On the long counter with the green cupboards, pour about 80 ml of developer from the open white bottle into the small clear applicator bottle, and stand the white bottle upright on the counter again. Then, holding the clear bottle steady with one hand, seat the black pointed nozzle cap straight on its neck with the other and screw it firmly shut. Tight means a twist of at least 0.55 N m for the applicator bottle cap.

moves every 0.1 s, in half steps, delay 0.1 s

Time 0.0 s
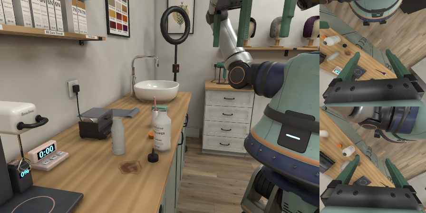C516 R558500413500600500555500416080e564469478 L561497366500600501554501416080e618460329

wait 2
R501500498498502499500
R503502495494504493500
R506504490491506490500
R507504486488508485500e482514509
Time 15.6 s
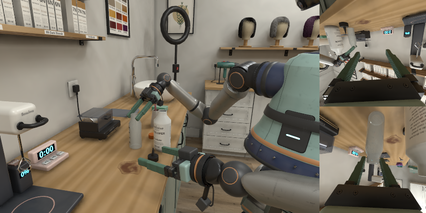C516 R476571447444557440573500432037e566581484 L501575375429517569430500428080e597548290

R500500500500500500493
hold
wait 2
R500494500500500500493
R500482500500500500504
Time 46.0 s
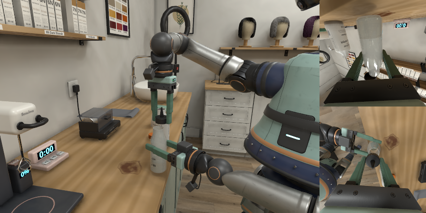C516 R506559402500600500415500552041e525497471 L501579405428500570430500428053e598576315

hold
hold
R497504495
R491508488
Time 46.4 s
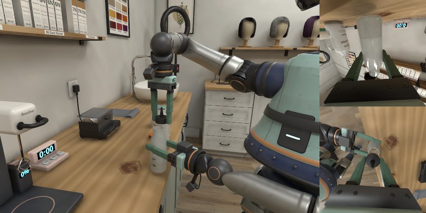C516 R506559402500600500415500552041e525497470 L501579405428500570430500428053e598576315

R488510485
R488512486
R494512493
R498510499
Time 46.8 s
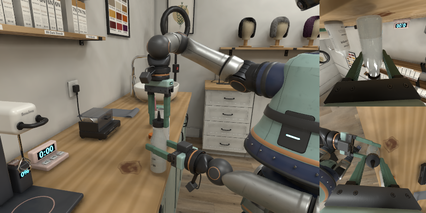C516 R504562399500600500415500552041e524497467 L501579405428500570430500428053e598576315

R500512500
R500514500
R500514500
R500512502
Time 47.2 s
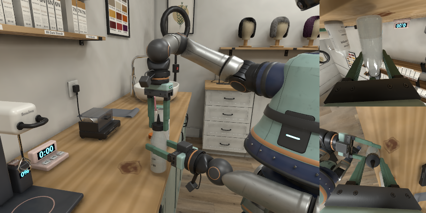C516 R504564399500600500415500552041e523498467 L501579405428500570430500428053e598576315

hold
hold
hold
R501504498
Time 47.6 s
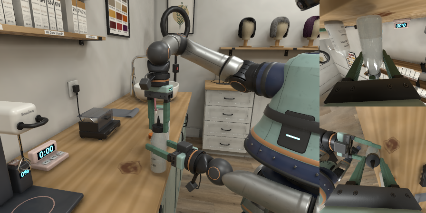C516 R504565399500600500415500552041e523498467 L501579405428500570430500428053e598576315

R500506498500504500500
R500508500500520500500
R500508502500542500500
R500506502500564500500
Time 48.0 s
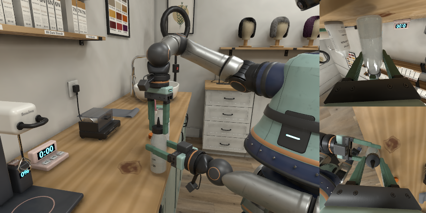C516 R504566399500600499424500565041e523498467 L501580405429500570430500429052e598576315

R500504502502580500500
R500504502502588501500e501494498
R499504502502590501500
R499506504502590500500
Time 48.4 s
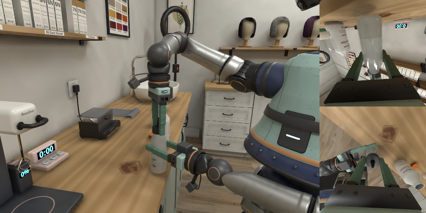C516 R504566399500600499476500597041e524496467 L501579405429500570430500429052e598576315

R499506504502590500500
R501506504502590501500
R501504504502590501500
R501506504502592501500
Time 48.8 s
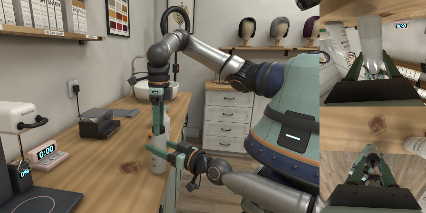C516 R504566399500600499540501591041e525493466 L501579405429500570430500429052e598576316

R500506506502592501500
R501506506502590500500
R501506506502590500500
R501506506504590499500e502488493
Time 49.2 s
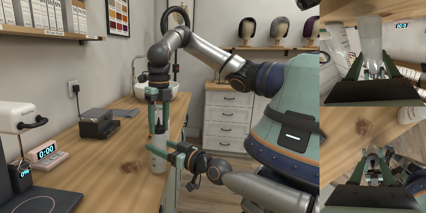C516 R504566399500600498588501547041e527490466 L501579405429500570430500429052e598576316

R503506503504590499500
R503506505504590499500
R503506505504590499500
R503506505504590499500
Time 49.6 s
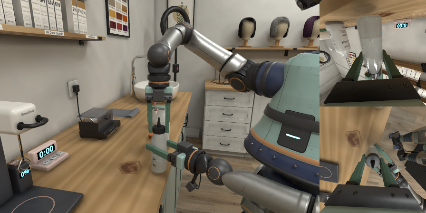C516 R504566399500600499598500482041e528486464 L502579405429500570430500429052e598575316

R503508505504590499500
R505508503504590499500e506488490
R505506503504590499500e501498496
R505506503504590499500e498502499
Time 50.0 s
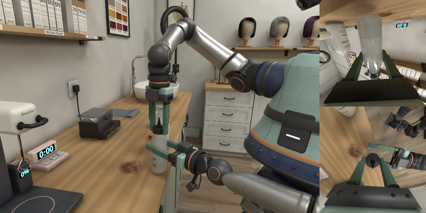C516 R504567399499600499566500425041e530484462 L502579405429500570430500429052e598576316

R505506503502590500500e496502499
R505508503501590498500
R505508503501586498500e497502497 L497498497
R505506503503576497500e498504499
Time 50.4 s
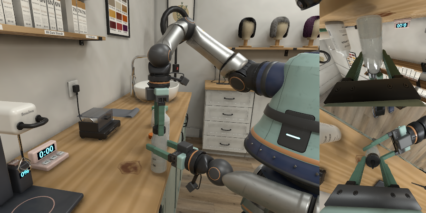C516 R504567399499600499507499400041e530484462 L502579405429500570430500429052e598576315

R505506503501566498500
R504506501502556500500e496506499
R504506501502548500500
R504506501501546498500
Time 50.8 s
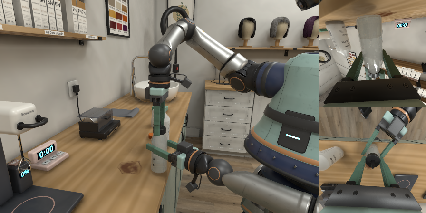C516 R504567399499600499466499406041e529484462 L502579405429500571429500429051e598575315

R504506501501544498500e499496496
R504506501501538498500
R502506501501528498500e497506503 L495498497500496500493
R502506501500518498500 L495498497500496500504
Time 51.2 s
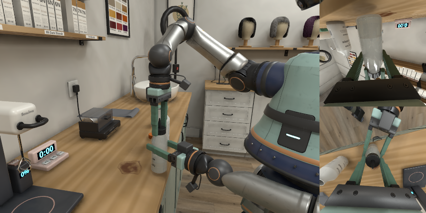C516 R504567399499600500446499416041e529484462 L502579405430500572428500430051e597574314

hold
hold
hold
hold
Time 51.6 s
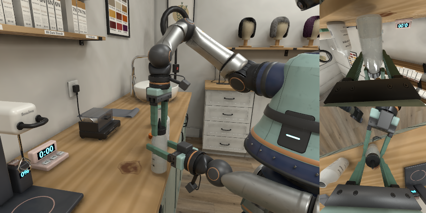C516 R504567399499600499444499417041e529484462 L502579405430500572428500430051e597573314

L495498497500494500525
hold
L500504500
R500498500
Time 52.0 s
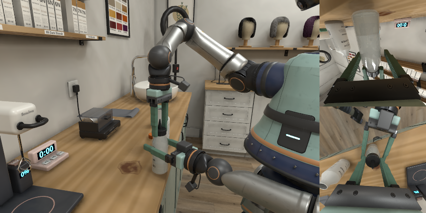C516 R505568399500600500442500419041e529485462 L501579405429500570430500429076e597575315

hold
hold
L505502497
L513500486
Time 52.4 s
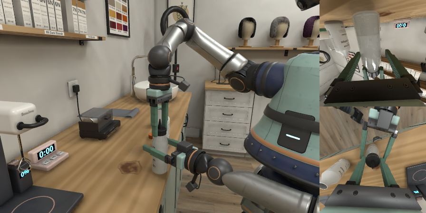C516 R505568399500600500442500419041e529485462 L502579405429500570430500429076e598576315

R497494503 L527500470
R494488508 L546500453
R481484523 L558502444
R464486546 L561500441
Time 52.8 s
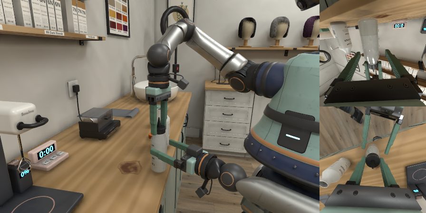C516 R503566401500600500442500419041e530485464 L511579395429500570430500429076e607578305

R448490565 L551500450
R441494575 L535500466
R436498580 L520500482
R434500583
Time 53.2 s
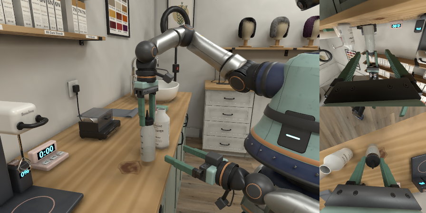C516 R490564417500600499442499419041e531491474 L519579387429500570430500429076e615578297

R434500583
R434498583 L500500500
R439504576
R447514567
